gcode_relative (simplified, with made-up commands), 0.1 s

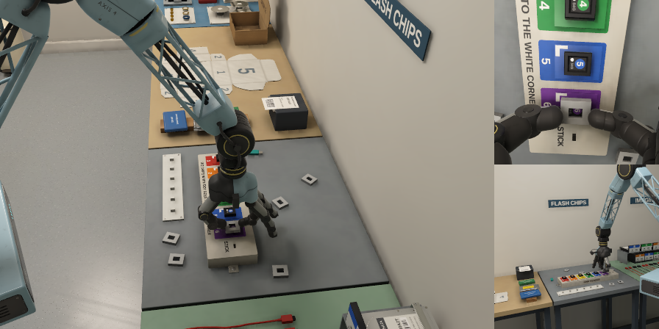R 637 -42 53, -1 1 -100, 93 -37 -1, 28, tips 0 -28 158, 30 109 170, 0 23 160, -30 96 176. Camera 258 -768 899, 39 68 -62, 87 -49 1

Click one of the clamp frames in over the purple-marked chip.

G91 G1 X-0.1 Y-0.3 Z-3.1 A0.0 B0.0 C0.0 S12.6
